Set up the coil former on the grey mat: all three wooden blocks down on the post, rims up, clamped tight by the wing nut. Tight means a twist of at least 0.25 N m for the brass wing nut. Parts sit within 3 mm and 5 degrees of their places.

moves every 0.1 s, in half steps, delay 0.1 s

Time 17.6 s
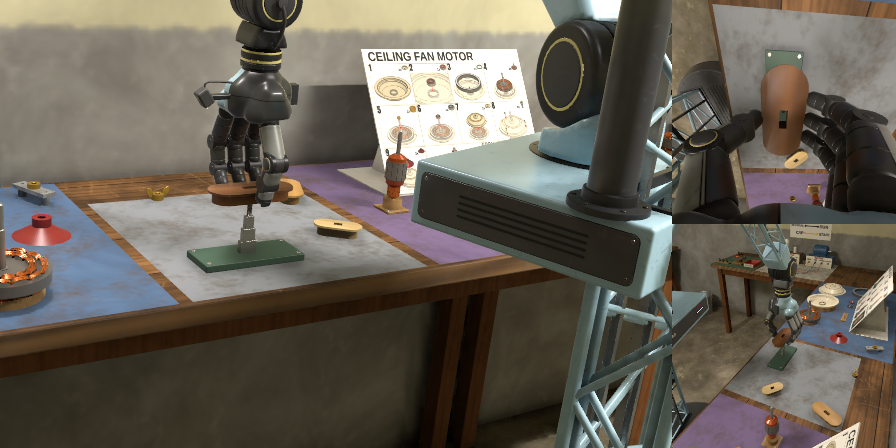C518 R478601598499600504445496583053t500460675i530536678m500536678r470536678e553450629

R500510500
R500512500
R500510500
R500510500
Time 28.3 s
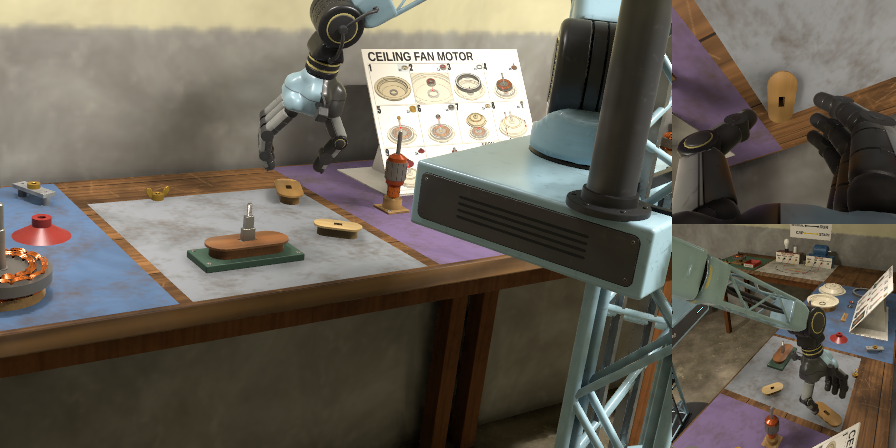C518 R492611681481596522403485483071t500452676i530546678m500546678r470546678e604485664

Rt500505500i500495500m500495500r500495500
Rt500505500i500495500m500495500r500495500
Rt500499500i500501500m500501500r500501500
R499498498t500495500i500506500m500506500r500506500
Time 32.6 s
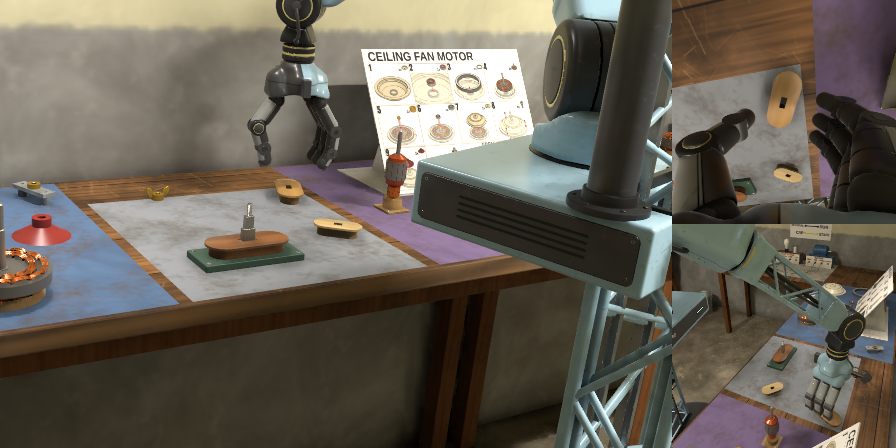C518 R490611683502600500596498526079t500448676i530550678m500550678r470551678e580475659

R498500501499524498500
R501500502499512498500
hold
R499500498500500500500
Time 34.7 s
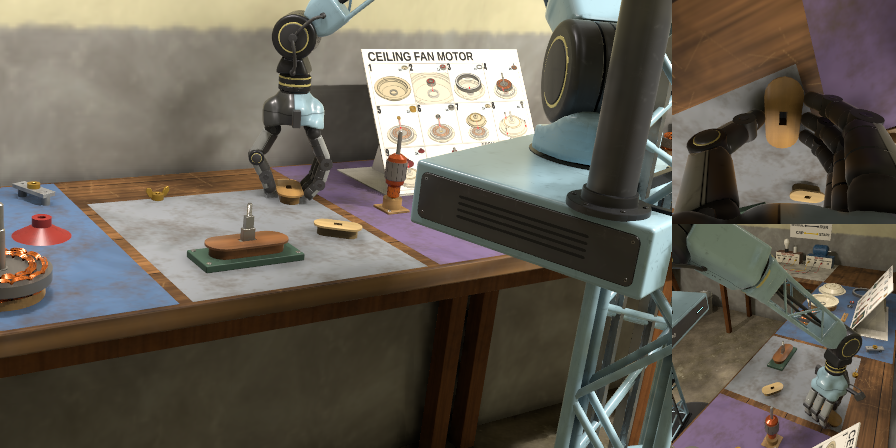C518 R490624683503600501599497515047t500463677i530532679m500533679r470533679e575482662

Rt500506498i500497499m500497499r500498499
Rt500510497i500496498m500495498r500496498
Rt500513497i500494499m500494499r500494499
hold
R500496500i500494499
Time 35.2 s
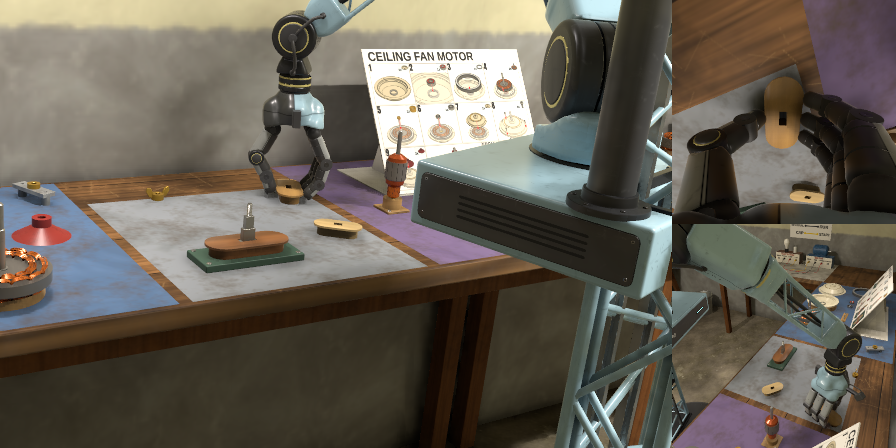C518 R490624683503600501599497515046t500464676i530532678m500532678r470533678e575482662

R499478498
R498458494500504500500t500511497m500493498
R497436476500514500500
R494428454500526500500
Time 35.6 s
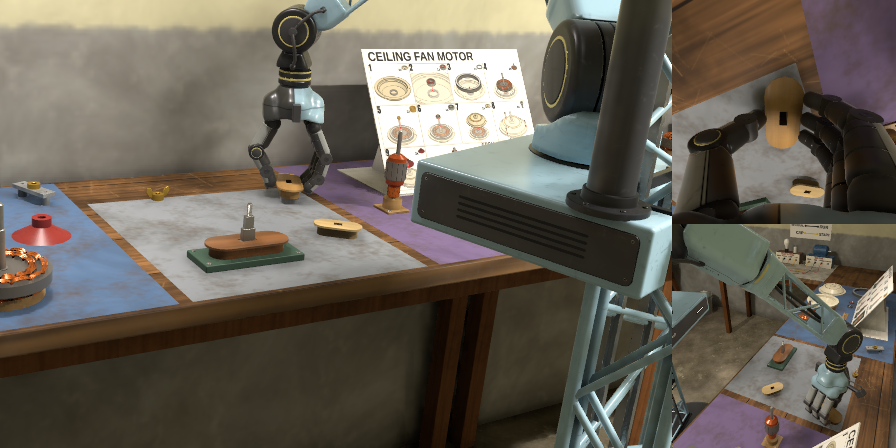C518 R489619682503600501599497513045t500464676i530532678m500533678r470533678e576477659

R490430428500536500500
R488438410500542500500
R488446399499542498500
R485450395499542498500
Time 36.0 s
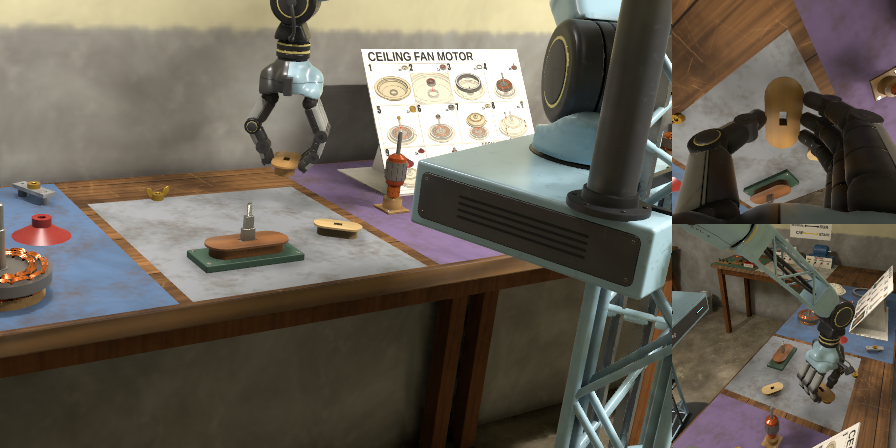C518 R487605667502600501599498487045t500464676i530532678m500532678r470533678e573462648

R486460393499544498500
R485470391499544498500
R485484387497544499500
R485494387497544499500
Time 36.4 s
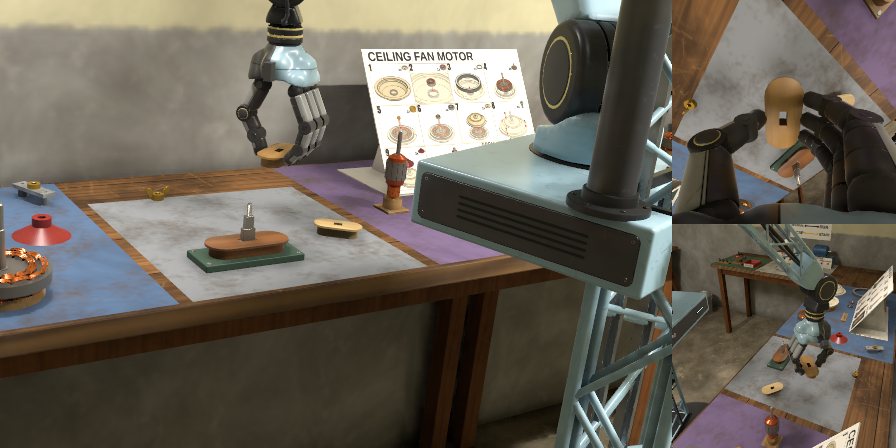C518 R484598645503600500590498457045t500464676i530532678m500532678r470533678e567450635

R485500387498544501500
R485504387500542500500
R486506385499542498500
R486508388499542498500
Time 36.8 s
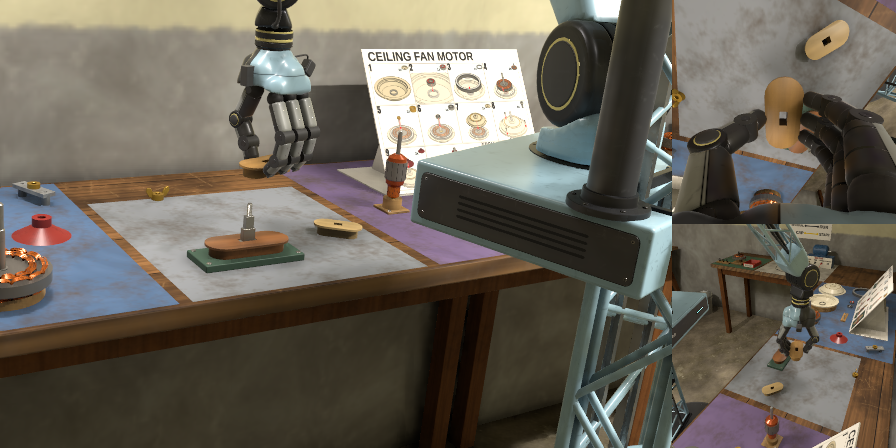C518 R481598621502600500573498431045t500464676i530532678m500532678r470533678e557444622

R488506399497536499500
R488504415497526499500
R493504438499514498500
R495502458500506500500
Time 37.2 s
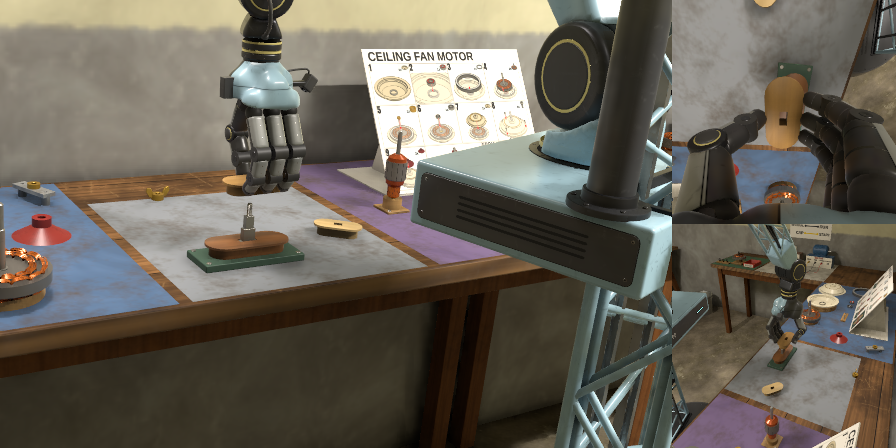C518 R478599601502600498555497416045t500464676i530532678m500532678r470533678e548441613

R498500478
hold
hold
hold
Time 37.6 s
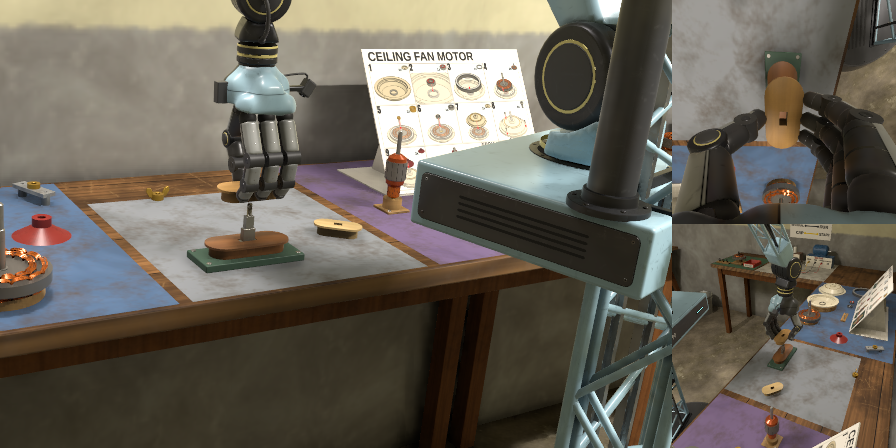C518 R478600597502600498554497416045t500464676i530532678m500532678r470533678e548441612

hold
R500500500
R497500499
R497504499
R499508498
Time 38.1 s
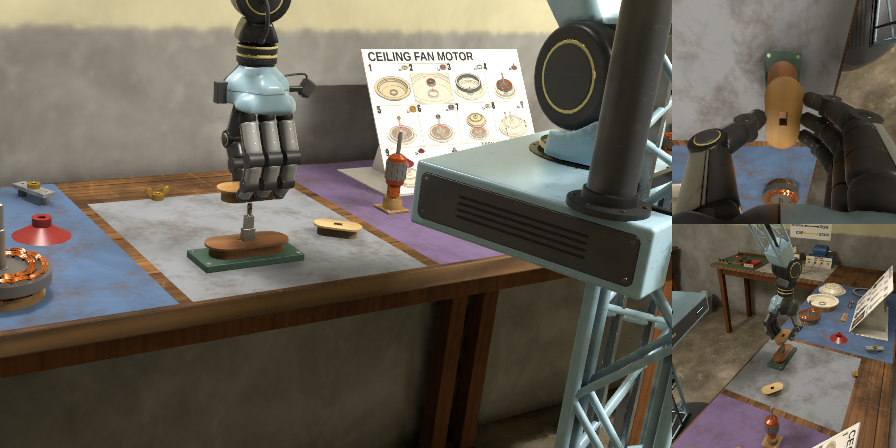C518 R477600597502600498554497416045t500464676i530532678m500532678r470533678e547441612

R500510500
R500510500
R500510500
R502512499
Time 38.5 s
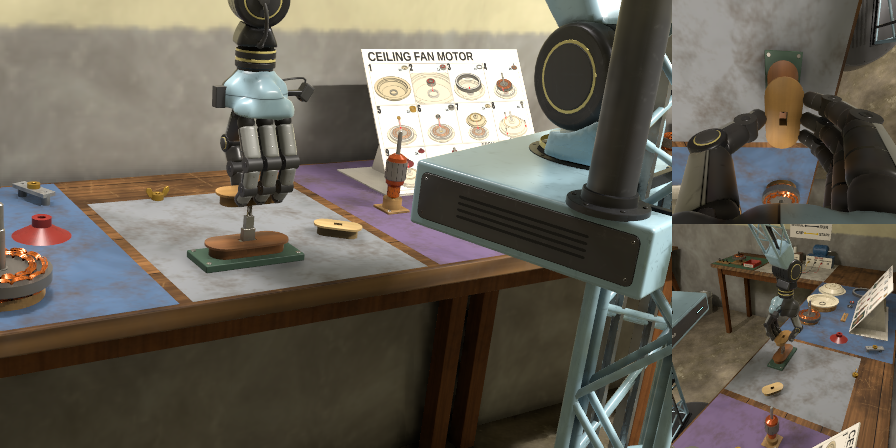C518 R477602597502600498554497416045t500464676i530532678m500532678r470533678e545442613

R502512499
R500510500
R500510500
R500510500
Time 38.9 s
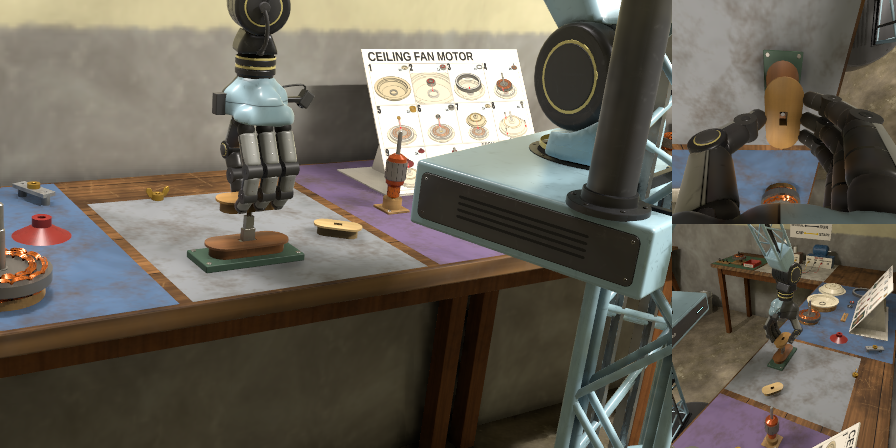C518 R477604597502600498554497416045t500464676i530532678m500532678r470533678e544443613

R500510500
R500510500
R500512500
R500512500
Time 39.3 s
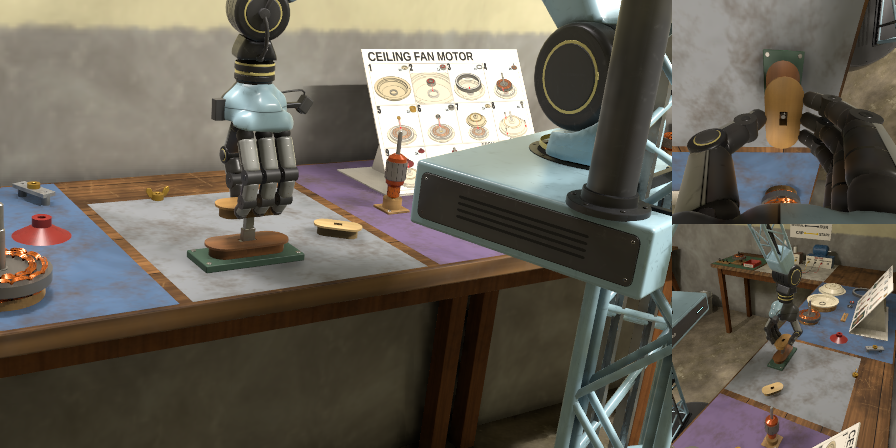C518 R477607597502600498554497416045t500464676i530532678m500532678r470533678e542444614

R500510500
R500510500
R500510500
R500510500
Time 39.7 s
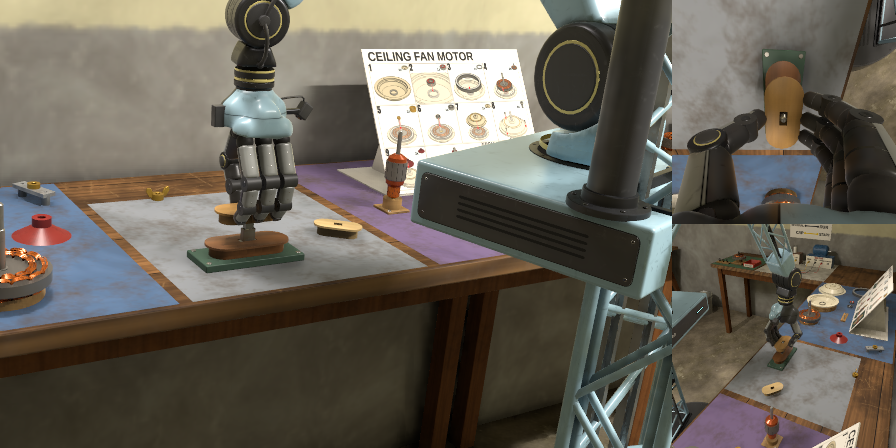C518 R477609597502600498554497416045t500464676i530532678m500532678r470533678e540446615

R501510502
R503510501
R500512500
R499512498
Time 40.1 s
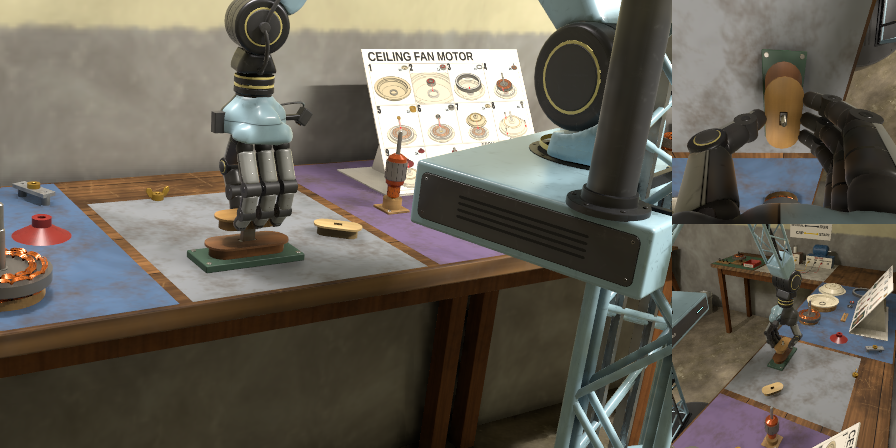C518 R478611597502600498554497416045t500464676i530532678m500532678r470533678e539447615

R500510500
R500510500
R500510500
R500512500
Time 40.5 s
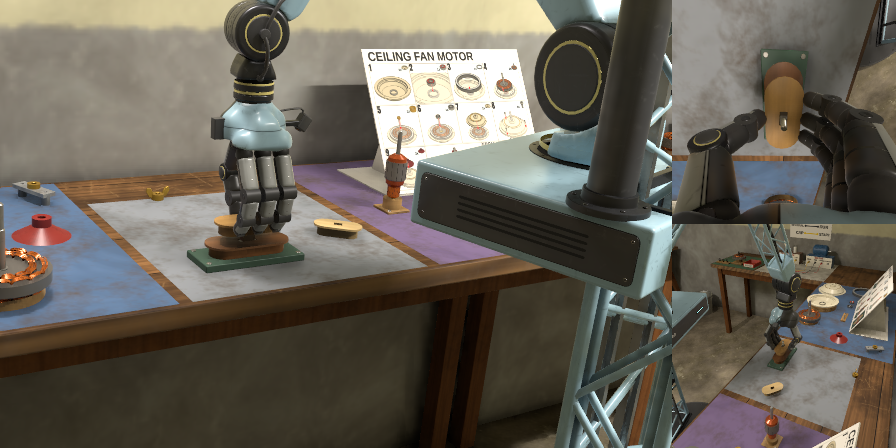C518 R477614597502600498554497416045t500464676i530532678m500532678r470533678e537448616

R500510500
R500510500
R500510500
R500512500
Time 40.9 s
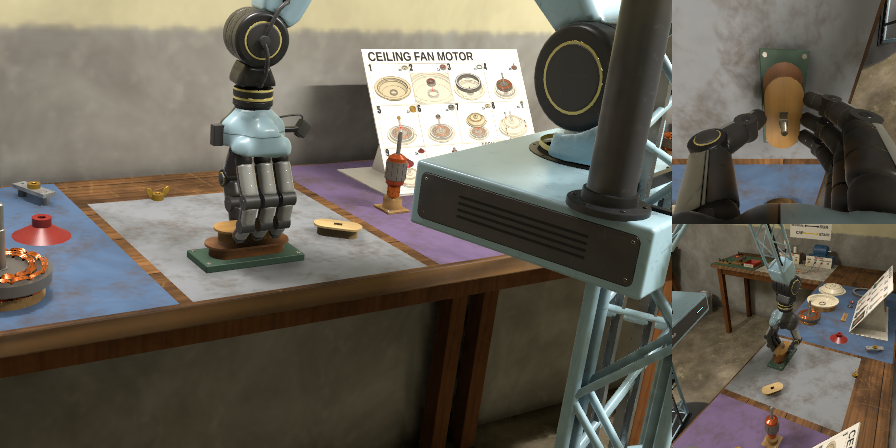C518 R477616597502600498554497416045t500464676i530532678m500532678r470533678e535450616

R500508500
R500500500
hold
hold
hold
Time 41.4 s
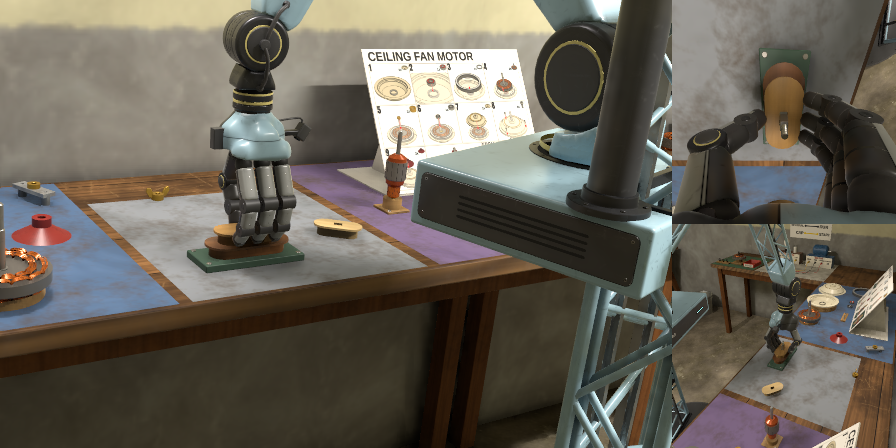C518 R477617597502600498554497416045t500464676i530532678m500533678r470533678e535450616

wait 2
Rt500510498m500494499
R500500500t500505499i500497499m500497499r500497499
R500494500t500499500i500501500m500500501r500500501
R503478501m500501500r500501500
R505456504500502500500i500501500r500501500
R512430511501508502500t500499500i500501500m500501500
R521416522501518502500i500502500m500502500r500502500
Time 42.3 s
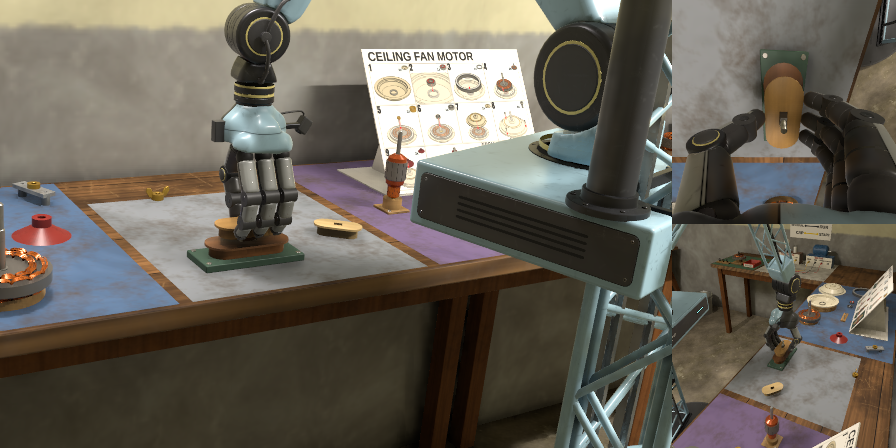C518 R478611597502600498553497415048t500462676i530534678m500534678r470534679e542445614

R542426544502528503500t500495500i500507500m500506500r500506500
R565450565505538504500t500491500i500509500m500509500r500509500
R580482582505542504500t500489500i500511500m500511500r500511500
R584502584505542504500t500493500
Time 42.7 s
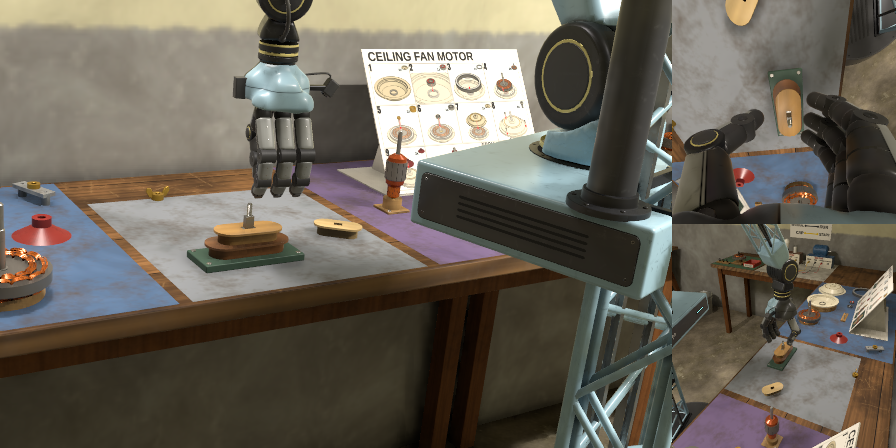C518 R488597608499600501533501406060t500457676i530541678m500541678r470541678e558434608

R585518586504542507500t500496500i500504500m500504500
R584522584504542507500
R576524575504536507500
R561524563503530505500
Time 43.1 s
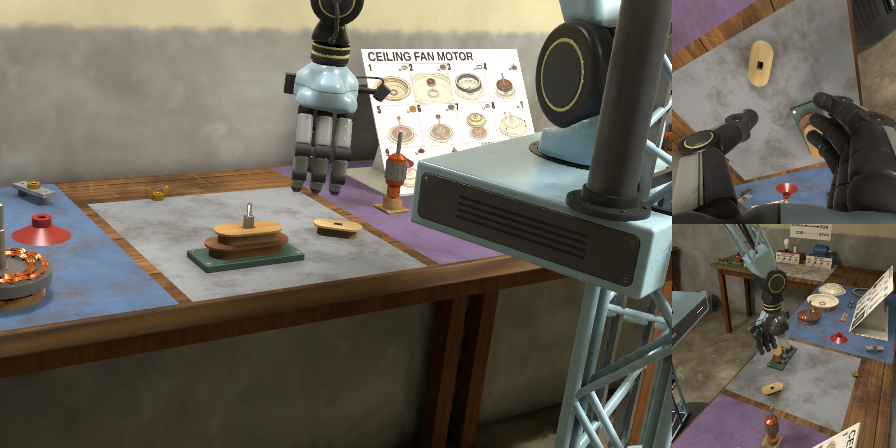C518 R505601625495600504504504400071t500452676i530546678m500546678r470547678e566432608

R545520545504522502500
R531512530503514501500
R514506515
R506502506
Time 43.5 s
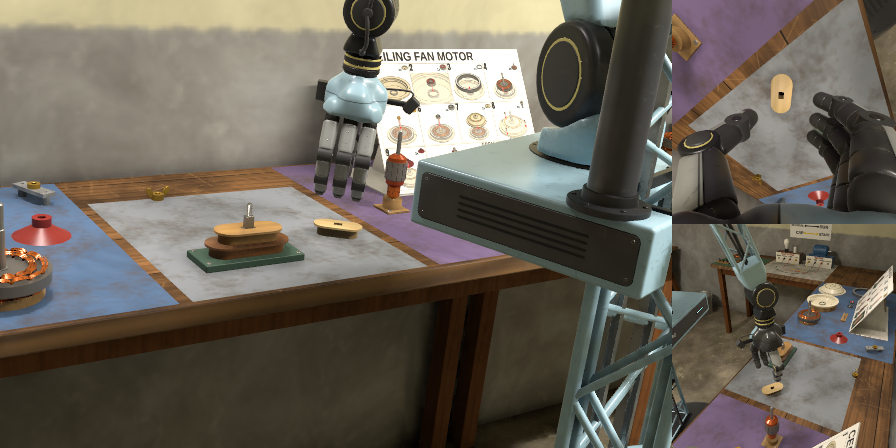C518 R514605634493600506490506401071t500452676i530546678m500546678r470547678e567433610

hold
hold
hold
hold
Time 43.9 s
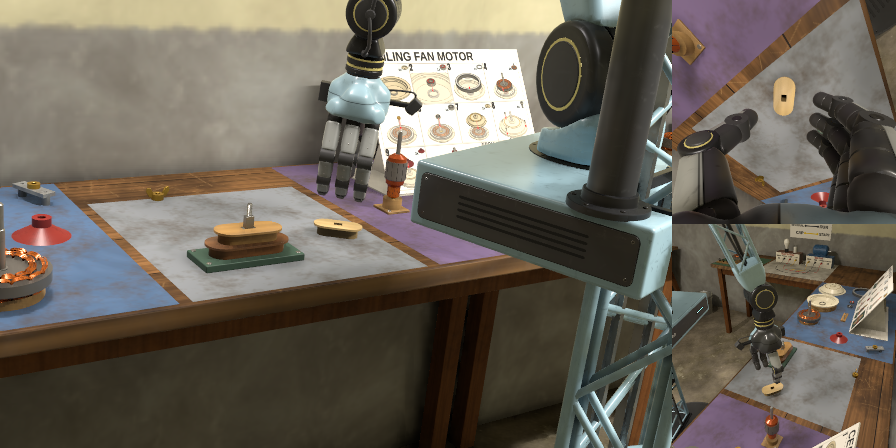C518 R514605634493600507490506401071t500452676i530546678m500546678r470547678e567433610

R498510501t500504500i500496500m500496500r500496500
R498522501496500498500t500505500i500495500m500495500r500495500
R498536504492502495500t500505500i500495500m500495500r500495500
R497544507492502495500t500505500i500495500m500495500r500495500
